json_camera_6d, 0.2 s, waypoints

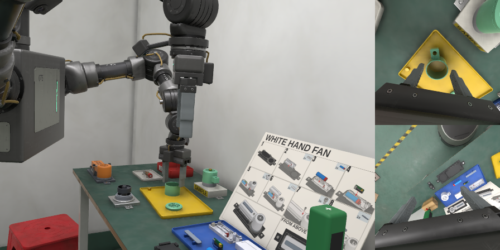R -7 1 627, -6 99 13, -7 -14 99, 110. L -50 199 1240, -6 99 13, 79 13 -61, 65. Camera 414, 6 -99 -13
{"right": {"position": [-0.007, 0.001, 0.627], "rotation": [-0.996, -0.050, -0.076, -0.069, -0.135, 0.988], "gripper": 0.110}, "left": {"position": [-0.050, 0.199, 1.240], "rotation": [0.616, -0.070, 0.785, 0.786, 0.128, -0.605], "gripper": 0.065}}

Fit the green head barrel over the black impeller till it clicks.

{"right": {"position": [-0.007, 0.001, 0.627], "rotation": [-0.996, -0.051, -0.076, -0.068, -0.135, 0.988], "gripper": 0.110}, "left": {"position": [-0.051, 0.213, 1.242], "rotation": [0.615, -0.071, 0.785, 0.787, 0.126, -0.605], "gripper": 0.065}}
